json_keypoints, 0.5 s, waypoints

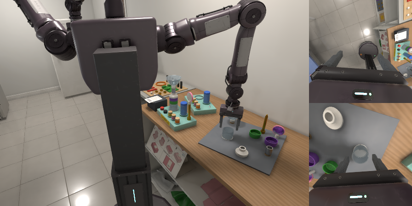R 68 -535 81, 0 0 -100, 50 86 0, 72. L 483 251 507, 0 0 -100, 0 -100 0, 110. Base. Camera -730 -56 662, 89 -9 -44, -12 -99 -5
{"right": {"points": [68.5, -535.8, 200.9, 45.0, -575.0, 80.8, 91.3, -495.8, 80.9]}, "left": {"points": [482.8, 251.4, 626.7, 482.8, 186.3, 506.8, 482.8, 316.3, 506.7]}, "base": [0.0, 0.0, 0.000]}

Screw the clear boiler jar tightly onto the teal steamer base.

{"right": {"points": [69.2, -536.4, 164.2, 45.8, -575.6, 44.1, 92.0, -496.4, 44.3]}, "left": {"points": [483.2, 251.0, 626.7, 483.1, 185.9, 506.8, 483.1, 315.9, 506.7]}, "base": [0.1, 0.0, 0.000]}
